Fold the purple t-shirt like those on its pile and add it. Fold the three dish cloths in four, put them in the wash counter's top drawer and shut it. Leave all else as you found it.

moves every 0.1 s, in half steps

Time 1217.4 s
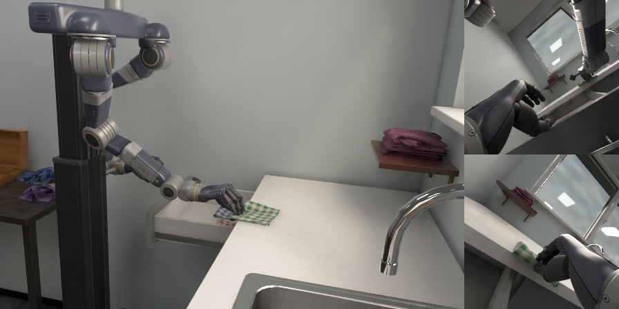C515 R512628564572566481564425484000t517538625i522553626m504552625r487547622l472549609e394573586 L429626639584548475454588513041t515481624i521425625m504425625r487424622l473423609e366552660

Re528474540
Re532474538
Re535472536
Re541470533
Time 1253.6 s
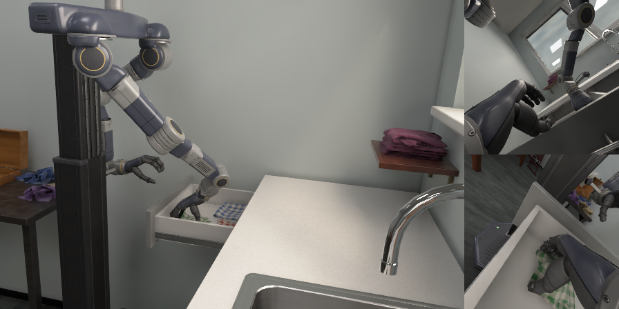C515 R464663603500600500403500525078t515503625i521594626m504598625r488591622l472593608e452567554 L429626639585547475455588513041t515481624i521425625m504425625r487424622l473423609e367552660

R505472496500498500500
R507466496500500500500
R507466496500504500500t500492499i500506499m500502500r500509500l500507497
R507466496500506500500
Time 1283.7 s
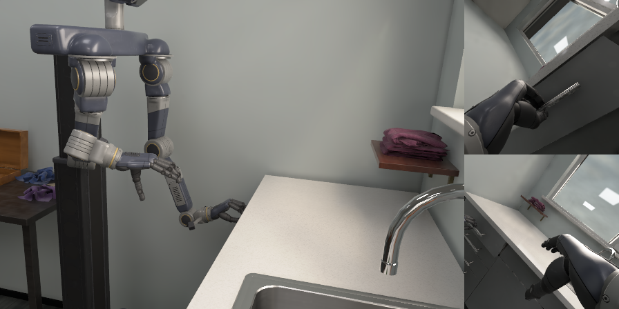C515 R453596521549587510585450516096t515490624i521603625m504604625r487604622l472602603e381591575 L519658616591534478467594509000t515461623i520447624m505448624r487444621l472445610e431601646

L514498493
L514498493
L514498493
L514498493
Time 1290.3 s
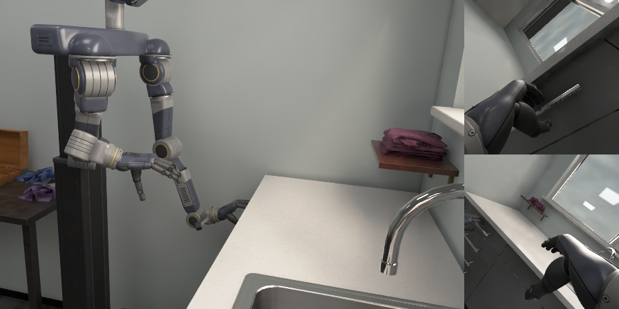C515 R454596521549587510585450516096t515490624i521603625m504604625r487604622l472602603e381591575 L525658615591534476467594508042t515481624i521425625m504425625r487424622l472422610e438600644

L461500508
L452500510
L447498510501500502500
L448496512502500504500
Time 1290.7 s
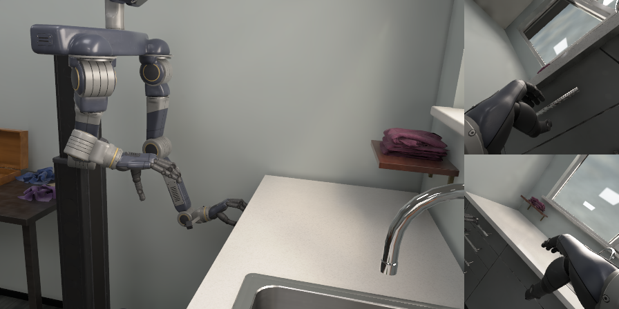C515 R454596521549587510585450516096t515490624i521603625m504604625r487604622l472602603e381591575 L516658616591535476466594508042t515481624i521425625m504425625r487424622l472422610e427601647

L450492511503500505500
L449488509502500508500
L449484509502500508500
L451480509502500508500
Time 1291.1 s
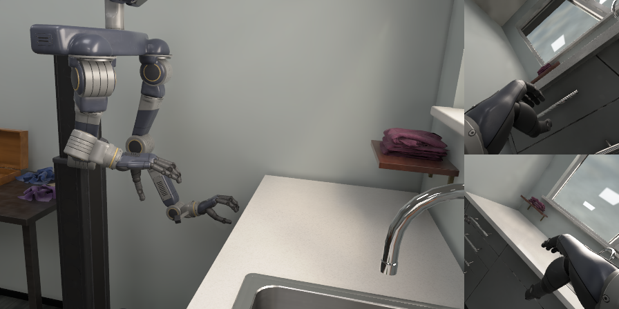C515 R454596521549587510585450516096t515490624i521603625m504604625r487604622l472602603e381591575 L505656619589540477461592510042t515481624i521425625m504425625r487424622l472422610e410598649

L451476509502500508500
L453472508502500508500
L453468508502500508500
L454464507502500508500
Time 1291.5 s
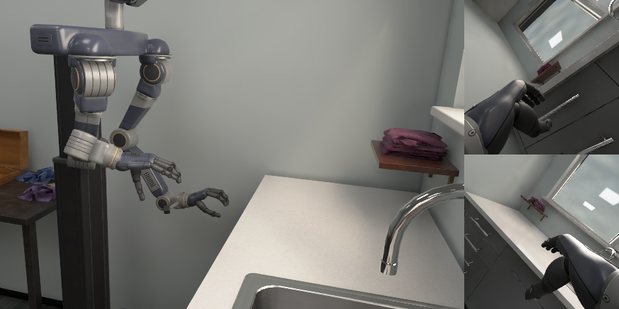C515 R454596521549587510585450516096t515490624i521603625m504604625r487604622l472602603e381591575 L494650620586546477455589511042t515481624i521425625m504425625r487424622l472422610e394592651

L454464507502500508500
L461464506502500508500
L467468505503500505500
L477476502502500504500
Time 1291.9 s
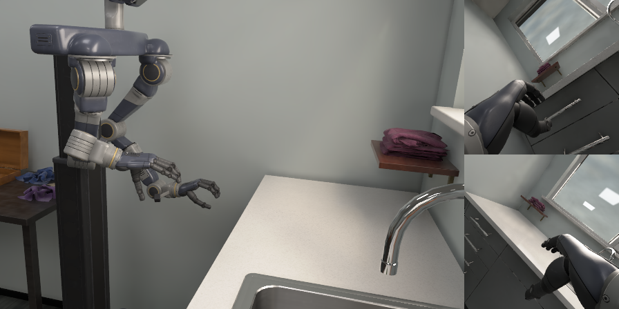C515 R453596521549587510585450516096t515490624i521603625m504604625r487604622l472602603e381591575 L485643622583552478450586513042t515481624i521425625m504425625r487424622l472422610e382584654

L486486503
L494494501
L498498501500500500500
L500500500
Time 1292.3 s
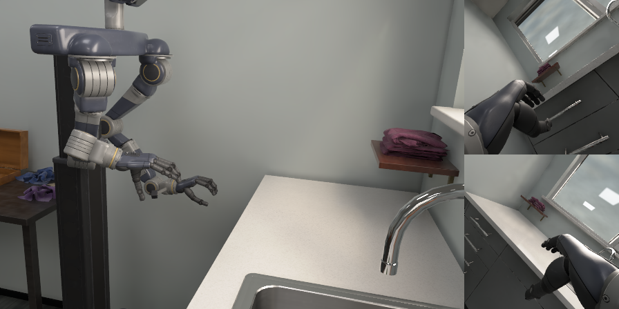C515 R453596521549587510585450516096t515490624i521603625m504604625r487604622l472602603e381591575 L484641622582553478449585513042t515481624i521425625m504425625r487424622l472422610e379582654

hold
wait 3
L500502500
hold
hold
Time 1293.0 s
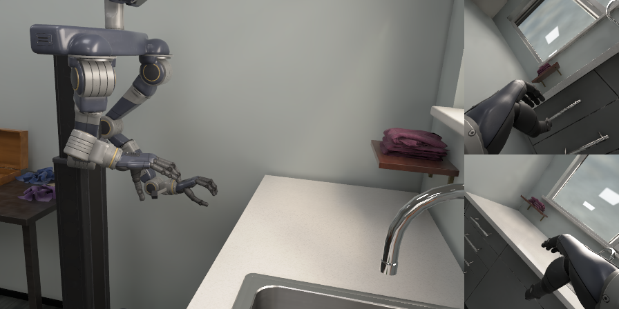C515 R453596521549587510585450516096t515490624i521603625m504604625r487604622l472602603e381591575 L484641622582553478449585513042t515481624i521425625m504425625r487424622l472422610e379582654

hold
hold
hold
hold
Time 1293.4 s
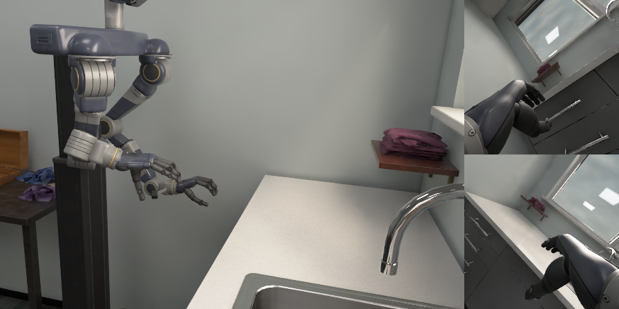C515 R453596521549587510585450516096t515490624i521603625m504604625r487604622l472602603e381591575 L484641622582553478449585513042t515481624i521425625m504425625r487424622l472422610e379582654

hold
hold
hold
hold
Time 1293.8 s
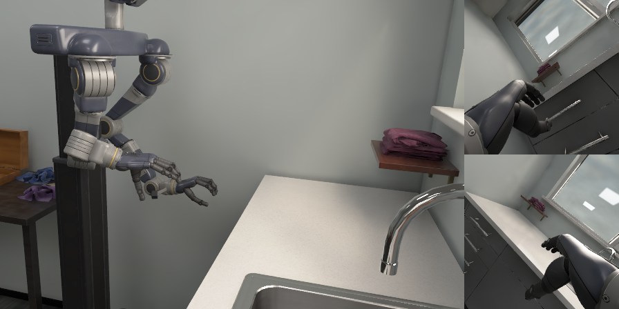C515 R453596521549587510585450516096t515490624i521603625m504604625r487604622l472602603e381591575 L484641622582553478449585513042t515481624i521425625m504425625r487424622l472422610e379582654

done
